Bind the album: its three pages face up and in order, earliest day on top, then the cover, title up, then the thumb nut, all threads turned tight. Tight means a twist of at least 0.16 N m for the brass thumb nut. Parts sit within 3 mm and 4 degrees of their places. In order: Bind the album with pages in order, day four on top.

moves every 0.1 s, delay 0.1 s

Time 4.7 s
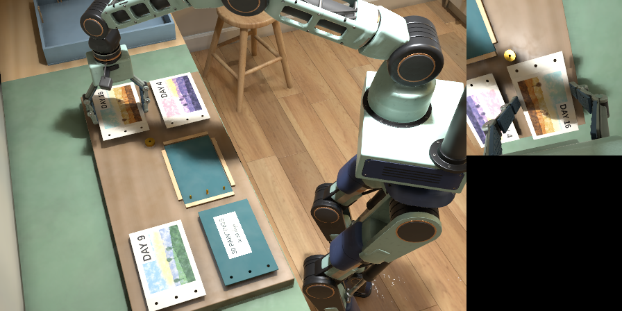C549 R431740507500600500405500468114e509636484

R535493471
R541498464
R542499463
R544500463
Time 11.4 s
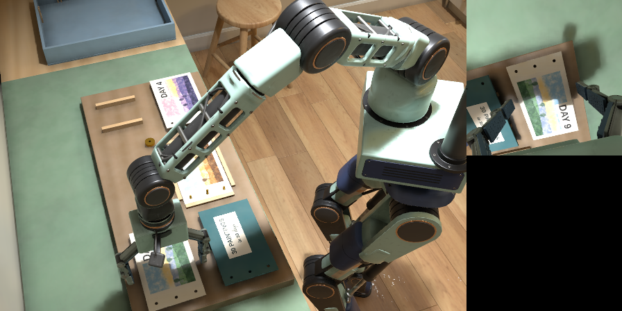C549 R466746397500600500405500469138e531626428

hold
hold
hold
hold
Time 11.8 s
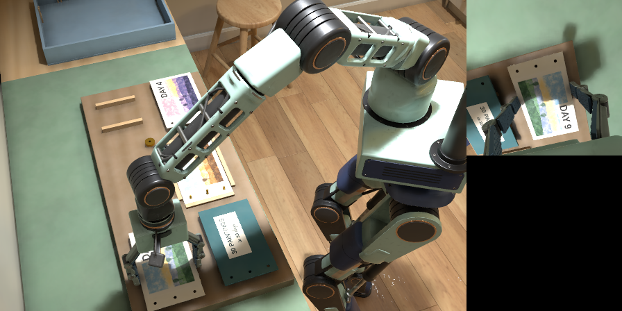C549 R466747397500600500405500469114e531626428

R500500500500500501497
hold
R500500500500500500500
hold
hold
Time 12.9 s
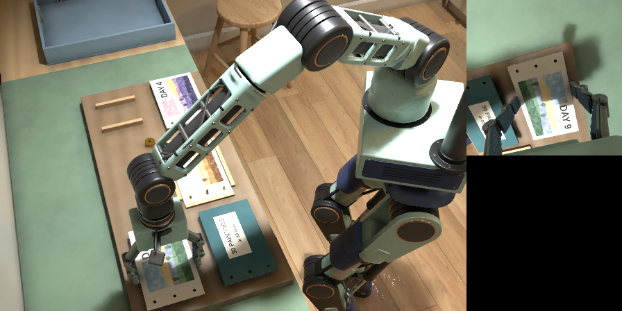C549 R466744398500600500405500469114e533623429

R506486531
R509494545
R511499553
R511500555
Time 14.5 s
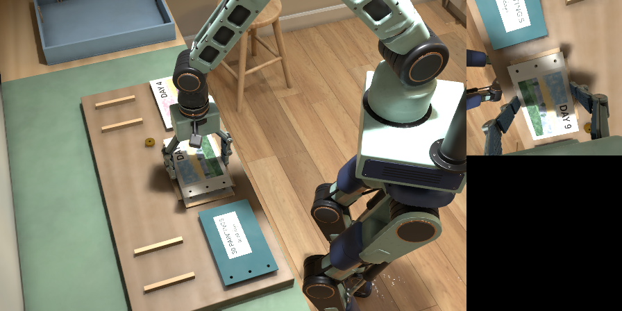C549 R481744464500600499405500468114e534605462

hold
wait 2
R500501500
R500502499
R500504499
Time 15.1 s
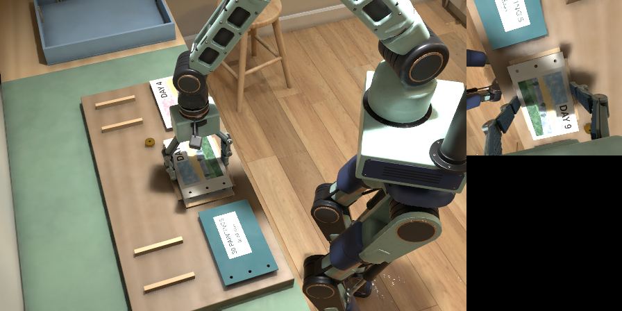C549 R480745464500600499405500468114e533605461

R500506500
R500505500
R500503500
hold
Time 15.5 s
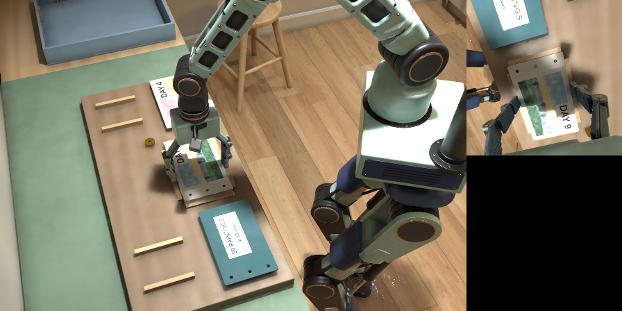C549 R480747464500600499405500468114e532606461

hold
hold
R500500500500500501524
hold
hold
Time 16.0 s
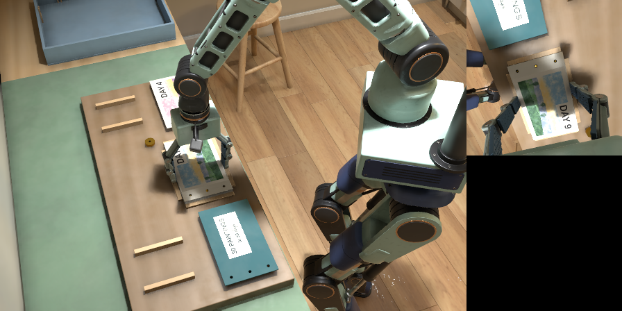C549 R480747464499600499405499468120e533606461

hold
hold
hold
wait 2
R500495501
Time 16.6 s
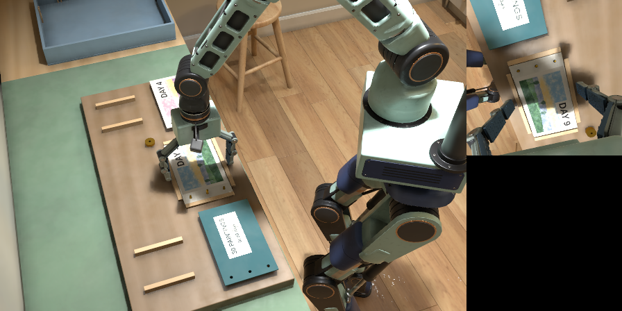C549 R480747464499600499405499468138e533606461

R499489504
R496483517
R491481532
R488487547
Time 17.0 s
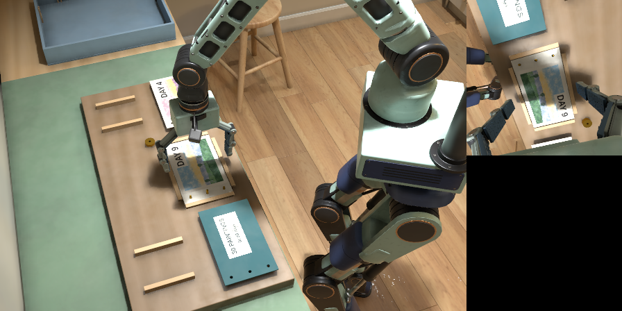C549 R479740471499600499405499468138e535603465

R485494556
R485499560
R485500560
R485501561501501500500
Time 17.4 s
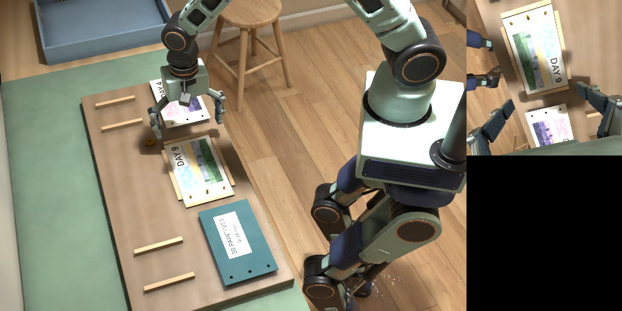C549 R473739496500600499405500468138e531606478

R485501559
R487503552
R490506541
R494508523
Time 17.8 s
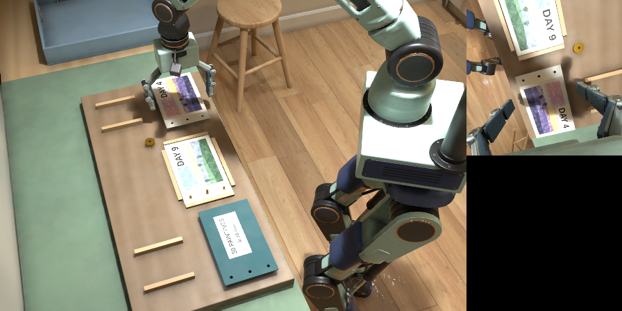C549 R467740519500600500405500468138e526612489

R497507510
hold
R500501500
hold
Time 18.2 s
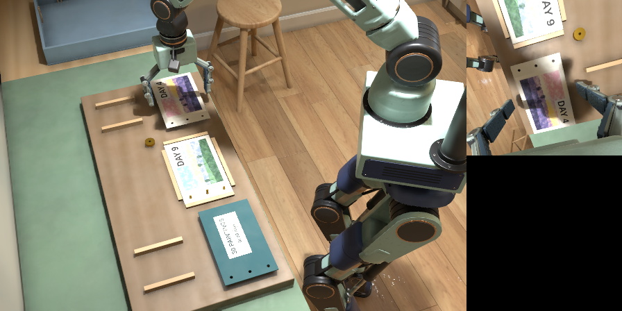C549 R467742521500600500405500469138e524614490

hold
hold
R500504500
R501508500
R501511500
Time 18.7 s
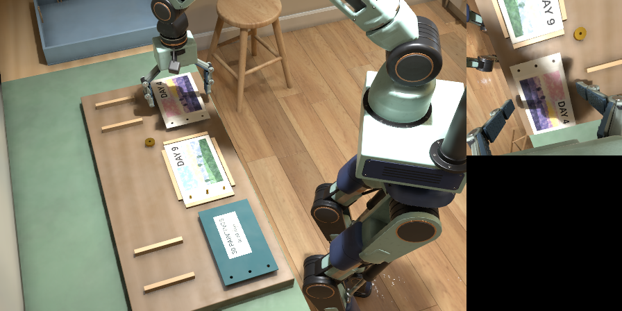C549 R467744521500600500405500469138e524614491

R500510500
R500506500
hold
hold
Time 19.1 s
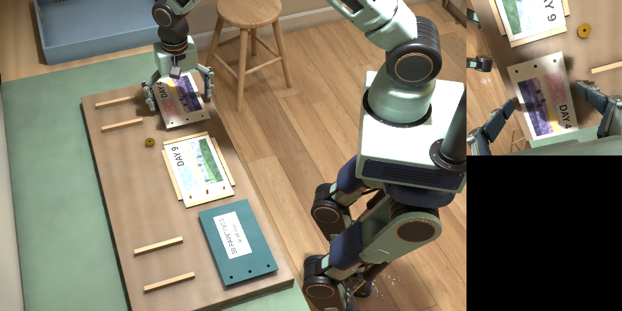C549 R467747521500600500405500469138e523616491

R500500500500500500474
hold
hold
hold
hold
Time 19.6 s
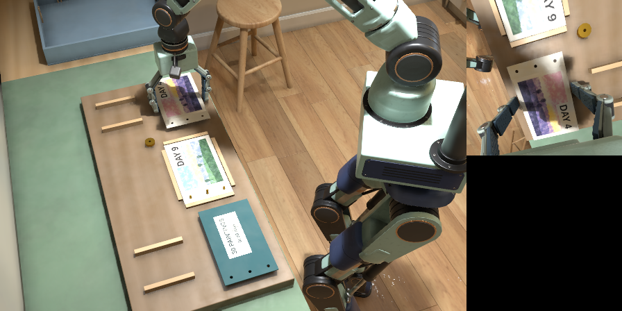C549 R467747521500600500405500469114e523616491

hold
R500500500500500500497
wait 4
R500495500
R500489499
R502483492
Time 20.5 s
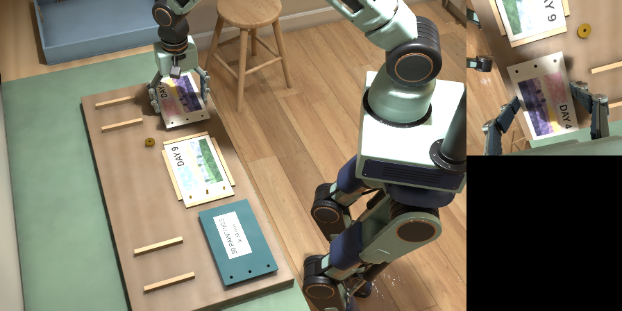C549 R467745521500600500405500469114e524615491

R504481483
R508487467
R511495453
R513499445
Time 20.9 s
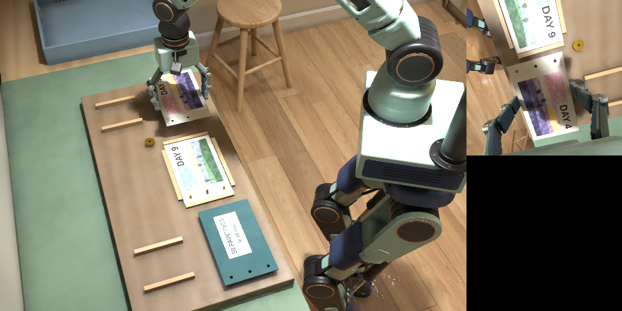C549 R469739511499600500405500469114e528608483

R514500443
R515500441
R515500442
R514500443
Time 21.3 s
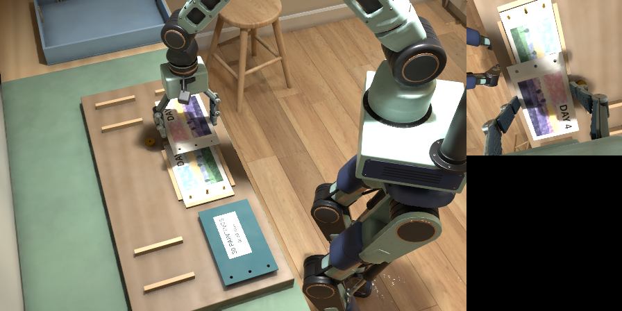C549 R475739486499600500405500469114e534604470

R513502448
R510507460
R507512474
R503512488
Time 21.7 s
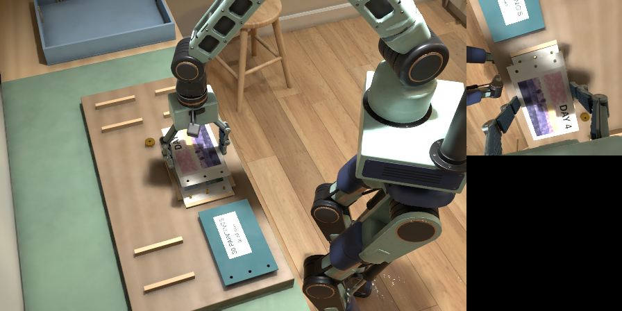C549 R480741466499600501405500469114e535604461

R501509496
R500505500
hold
hold
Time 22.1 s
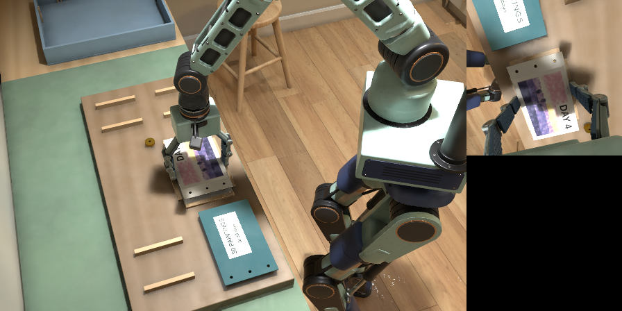C549 R480744464500600500405500469114e534605461

hold
R500500500
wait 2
R500501500
R500502500
R500504500
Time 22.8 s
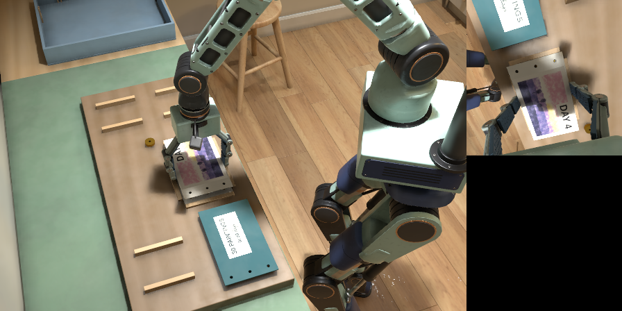C549 R480745464500600500405500469114e534605461

R500505500500500501500
R500505500
R500503500
hold
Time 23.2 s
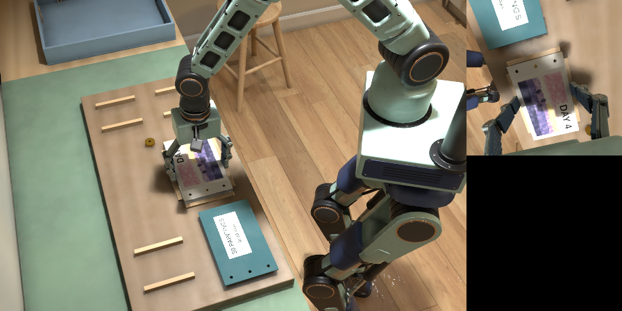C549 R480747464499600500405499469114e533606461

hold
hold
R500500500500500500524
hold
hold
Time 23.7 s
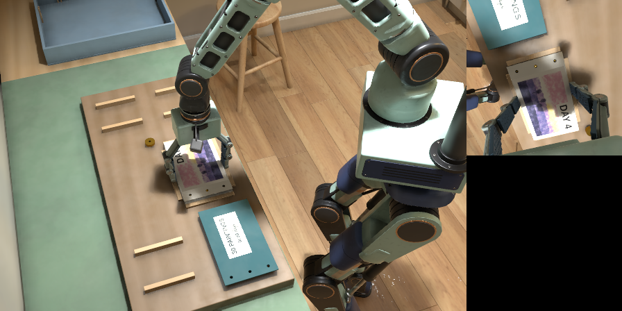C549 R480747464499600500405499469120e533606461

hold
hold
hold
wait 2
R501495499
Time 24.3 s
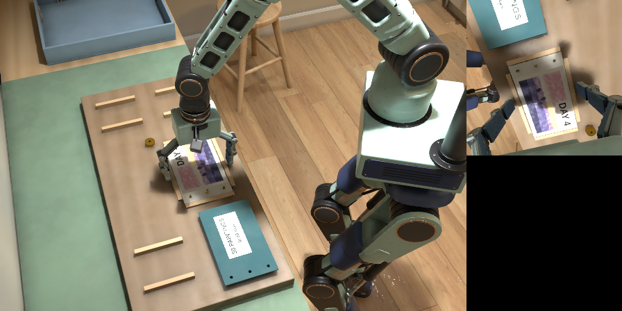C549 R480747464499600500405499469138e533606461

R502490496
R507484486
R512480473
R518486459
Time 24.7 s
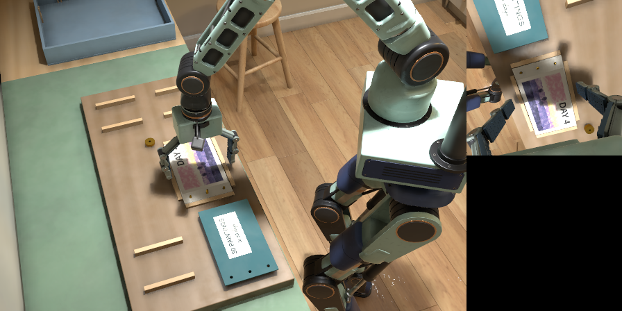C549 R482742459499600500405499469138e539602458

R522495449500500499500
R523499445
R525500444
R525500445
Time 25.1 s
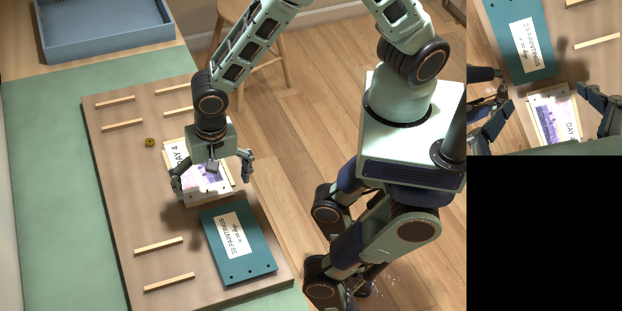C549 R492739437499600500405499469138e547600447

R523501446500500499500
R521503453
R517505462
R510506477
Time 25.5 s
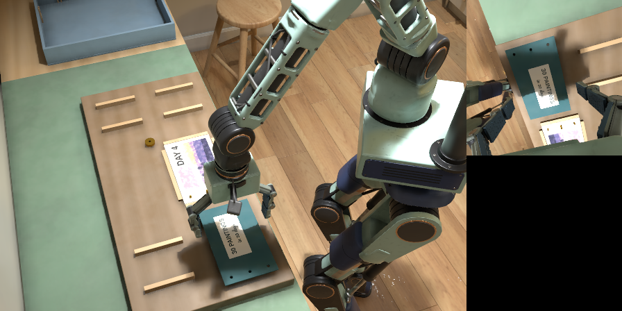C549 R501740415500600501405500469138e552602437

R504506490
hold
hold
R500500500
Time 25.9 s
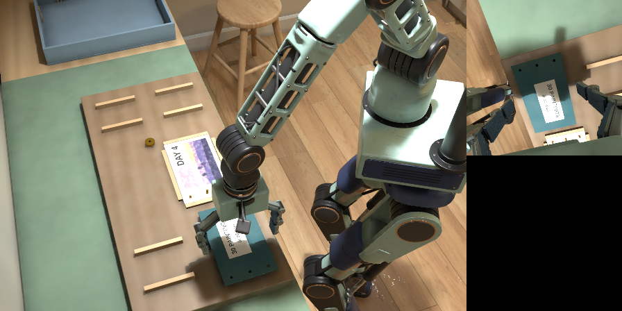C549 R503742411500600500405500469138e552603436

hold
hold
hold
R499504500
R499509500
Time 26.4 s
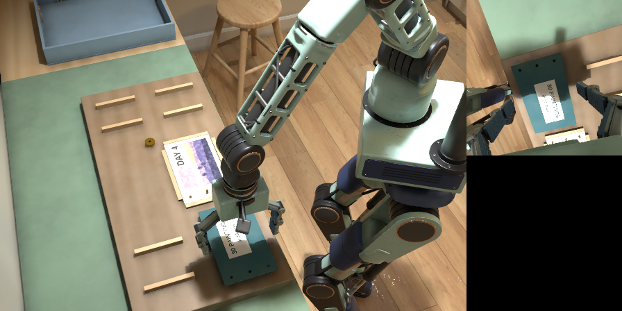C549 R503742411500600500405500469138e551603435

R499511500
R500510500
R500506499
hold
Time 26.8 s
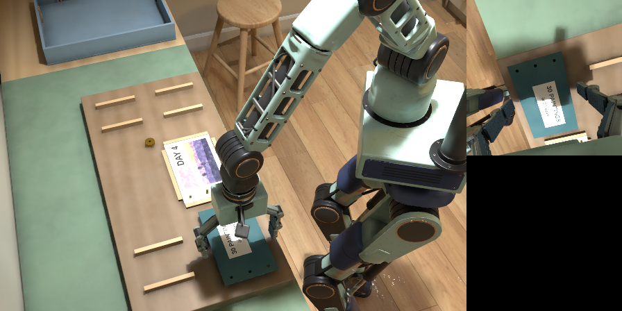C549 R503746411500600500405500469138e549605434

hold
R500500500500499500474
hold
hold
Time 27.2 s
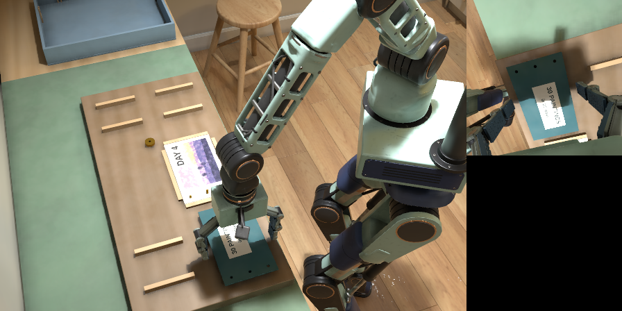C549 R503746411500600500405500468135e549605434

hold
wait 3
R500500500500500500497
hold
hold
